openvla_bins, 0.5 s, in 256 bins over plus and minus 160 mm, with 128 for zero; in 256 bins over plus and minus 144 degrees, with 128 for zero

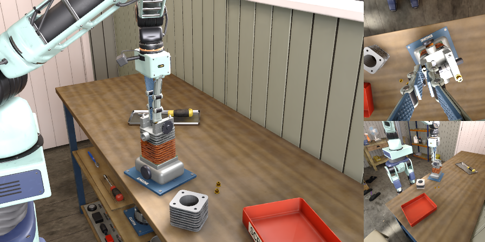R -76 -20 1148, 2 91 41, -54 -34 77, 9. Base. Camera 680, -3 -91 -41

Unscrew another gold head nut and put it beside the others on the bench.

128 125 126 128 113 121 0 128 128 128
